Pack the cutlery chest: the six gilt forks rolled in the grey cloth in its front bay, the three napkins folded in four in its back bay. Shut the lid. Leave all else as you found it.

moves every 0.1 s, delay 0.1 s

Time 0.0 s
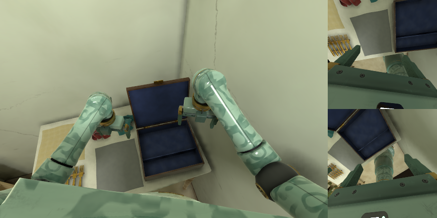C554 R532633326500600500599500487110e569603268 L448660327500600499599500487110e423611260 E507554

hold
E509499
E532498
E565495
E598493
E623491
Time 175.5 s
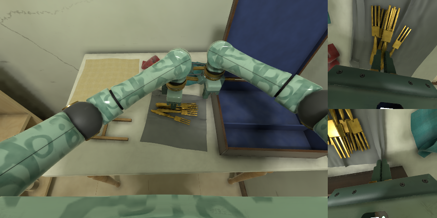C558 R546637349500600499501501600002e590575292 L511634334500600499489499401009e453584291 E500558

L499511500
L500509500
L500506500
L500503500500500500511
hold
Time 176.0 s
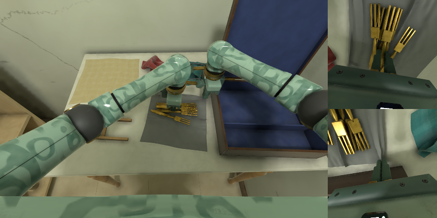C558 R546637349500600499501501600002e590575292 L511639334500600500489500401009e454585290 E500558

L500500500
hold
L500500499
hold
hold
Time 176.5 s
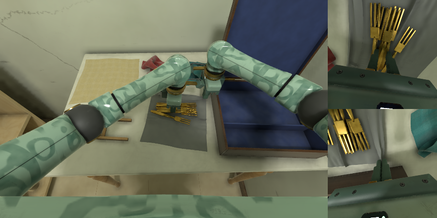C558 R546637349500600499501501600002e590575292 L511640334500600500489500401020e454585290 E500558

hold
L500495499
L500490499
L500490499
L500493498500501500505
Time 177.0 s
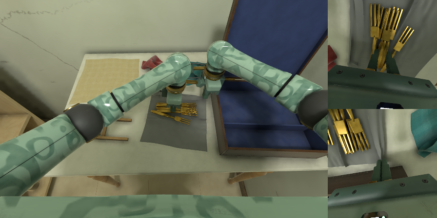C558 R546637349500600499501501600002e590575292 L511637334500600500489500401020e454585290 E500558

L501497496500505500500
L502499493500509500500
L504501488500511500500
L505502484500511500500
L507503480500511500500
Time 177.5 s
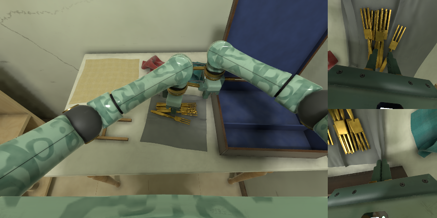C558 R546637349500600499501501600002e590575292 L512636330500600500476500403025e453586290 E500558

L507503479499510500500
L505502486499507500500
hold
hold
hold
L500502500
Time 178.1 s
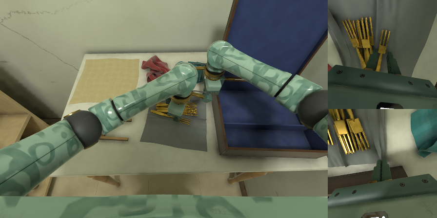C558 R546637349500600499501501600002e590575292 L515638323500600499464499407025e452588288 E500558

L500505500
L500506500
L500506500
L500505499
L500505499
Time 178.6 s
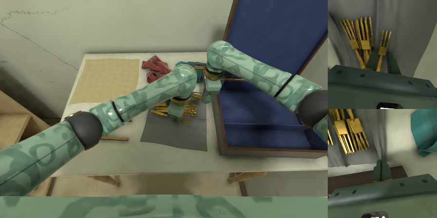C558 R546637349500600499501501600002e590575292 L515640323500600499464499407025e453589287 E500558

L500506500
L500506500
hold
hold
L499500499501500500497
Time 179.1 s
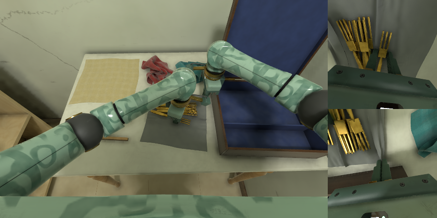C558 R546637349500600499501501600002e590575292 L515643323500600499464499407025e453590287 E500558

hold
L500500500500500500497
L500500500
L500500500500500500497
hold
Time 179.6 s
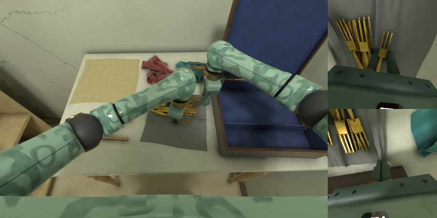C558 R546637349500600499501501600002e590575293 L515643323500600500464500407022e453590287 E500558

hold
L500496499
L500491499500500500497
L500489499
L500489499
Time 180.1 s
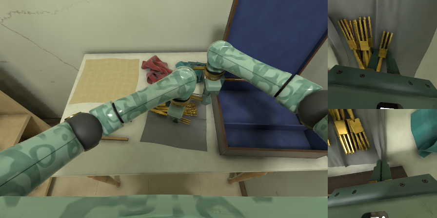C558 R546637349500600499501501600002e590575292 L515641323500600500464500407022e452590287 E500558

L500490499
L500492499
L500494500
L500495500500499500500
L501496501500496500500
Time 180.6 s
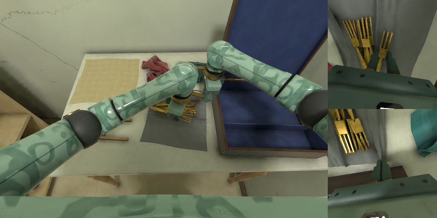C558 R546637349500600499501501600002e590575292 L515636323500600500464500407022e452588288 E500558

L502497504500492500500
L504498508500490500500
L506498512500490500500
L507498515500490500500
L509498518500490500500
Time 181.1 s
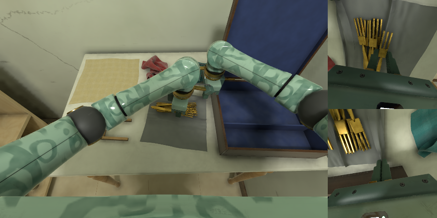C558 R546637349500600499501501600002e590575292 L517635327500600499479499402022e455586289 E500558

L510499520501490500500
L510499520501491500500
L506498513501494500500
hold
hold
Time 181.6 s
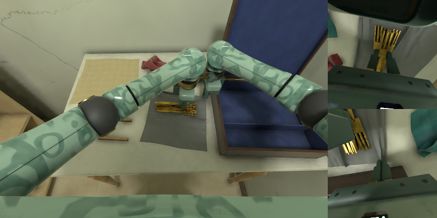C558 R546638349500600499501501600002e590575292 L521635336500600499494499400022e464579292 E500558

hold
L501504500
L501508500
L501508500
L501505500500500500511
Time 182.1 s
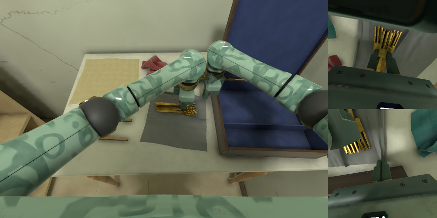C558 R546638349500600499501501600002e590575292 L521637336500600500494500400022e465580291 E500558

hold
hold
hold
hold
hold
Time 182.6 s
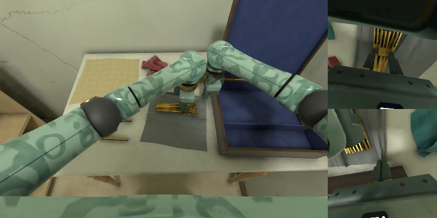C558 R546637349500600499501501600002e590575292 L521638336500600500494500400033e465580291 E500558

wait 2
L499493500
L499486499
L499485499
L499489500500499500497
L497494500500493500500
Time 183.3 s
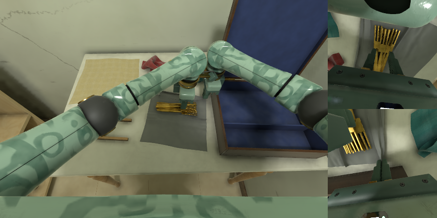C558 R546637349500600499501501600002e590575292 L521633336500600500494500400032e464579292 E500558

L495497501500488500500
L493499502500485500500
L491499503500485500500
L488499504500485500500
L486499505500485500500
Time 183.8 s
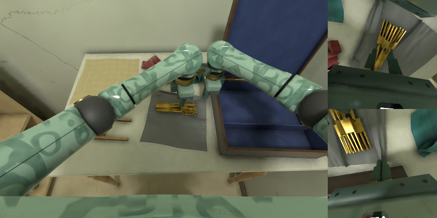C558 R546637349500600499501501600002e590575292 L517632337500600500518500402030e462580292 E500558

L485499506500485500500
L484499507500485500500
L484499507500484500500
L483499508500485500500
L483499508500485500500
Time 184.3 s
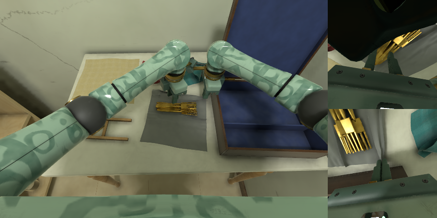C558 R546637349500600499501501600002e590575292 L509632341500600500545500411030e456581293 E500558

L484500508500485500500
L486500508500485500500
L486500508500485500500
L488499508500485500500
L490499508500484500500
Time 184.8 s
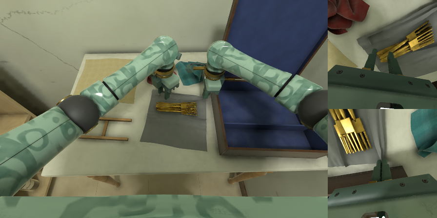C558 R546637349500600499501501600002e590575292 L501632346500600499568500427030e452581294 E500558

L492500507501484500500
L493501507501485500500
L493502508500485500500
L494503508500485500500
L495504507500485500500
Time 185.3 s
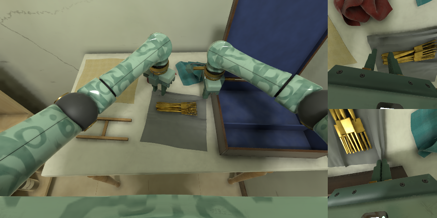C558 R546637349500600499501501600002e590575292 L497633350500600499587500450030e451580295 E500558

L495505508501485500500
L495506508501485500500
L496506508500485500500
L497506508500485499500
L497506508501486500500
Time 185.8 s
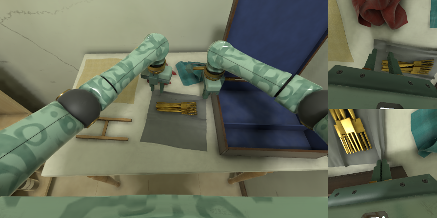C558 R546637349500600499501501600002e590575292 L494636355500600499597500477030e453578296 E500558

L498504505501492500500
hold
L499499500500500500500
hold
hold
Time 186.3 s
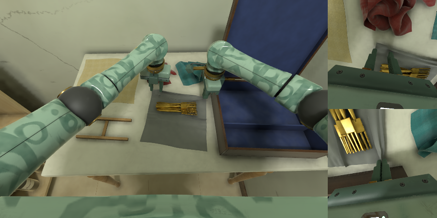C558 R546637349500600499501501600002e590575292 L493638357500600500599500487030e455576296 E500558

hold
hold
L501499499
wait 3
L504503497
L508505495
L508506495
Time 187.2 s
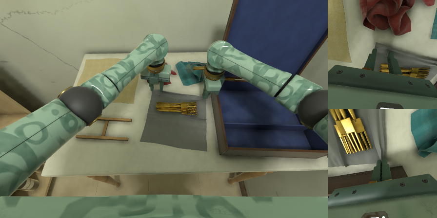C558 R546637349500600499501501600002e590575292 L494638356500600500599500487030e455576296 E500558

L505506496
L503505498
L501504499
L500504500
L500504499
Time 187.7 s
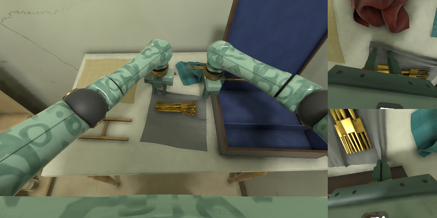C558 R546637349500600499501501600002e590575292 L497641355500600500599500487030e457577295 E500558

hold
L500500500500500500497
hold
hold
hold
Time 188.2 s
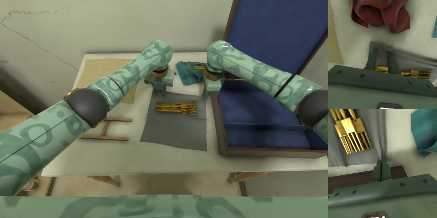C558 R546637349500600499501501600002e590575292 L497642355500600499599500487027e458577295 E500558

hold
L499500499500499500496
hold
L500499499500500500500
L500499500
L500499500500500500496
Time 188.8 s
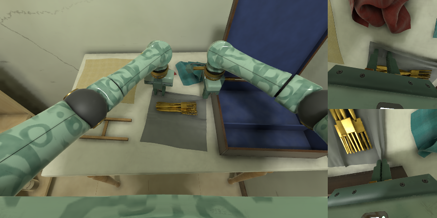C558 R546637349500600499501501600002e590575292 L497642355500600499599500487023e458577295 E500558

hold
L500500499500500500497
hold
hold
L500499500
L500499500500500500496
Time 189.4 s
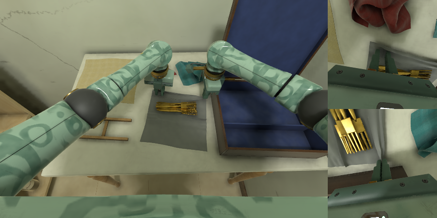C558 R546637349500600499501501600002e590575292 L497642355500600499599500487016e458577295 E500558

hold
hold
hold
L500499499500500500497
hold
hold
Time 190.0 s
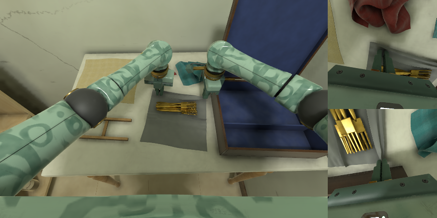C558 R546637349500600499501501600002e590575292 L497642355500600499599500487007e458577295 E500558

hold
hold
hold
hold
L500500500
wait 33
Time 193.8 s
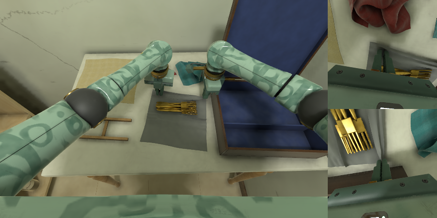C558 R546637349500600499501501600002e590575292 L497642355500600499599500487007e458577295 E500558

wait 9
L500499499500500500497
hold
hold
L499500500
hold
hold
hold
hold
hold
hold
R500495499 L500493498
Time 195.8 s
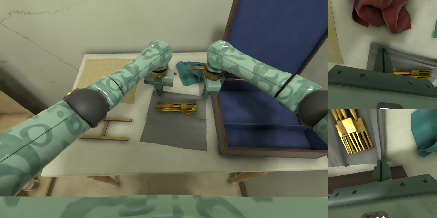C558 R546637349500600499501501600002e590575292 L497642355500600499599500487002e458577295 E500558

R500490498 L500486497
R500489498 L499484497
R500489498 L499484498
R499489498 L500484498
R499490498 L500484497
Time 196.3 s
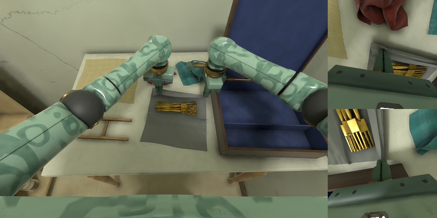C558 R546633349500600500501500600002e591573293 L497636354500600499599500487002e455578295 E500558

R500494498 L500490498
hold
hold
hold
R499494495502501500500 L499494493502500500500
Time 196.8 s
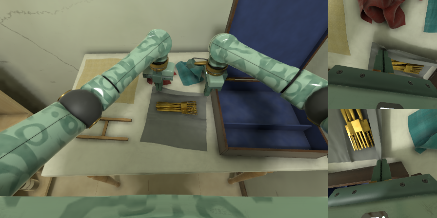C558 R546631348500600499501501600002e592572293 L497632353500600499599500487002e454578295 E500558

R498490490503502500500 L499488487504500500500
R499490487503502500500 L499488484504500500500
R499493487503501500500 L499490485504500500500
R499495487504501500500 L498493485503500500500
R499497486504501500500 L498496484503500500500
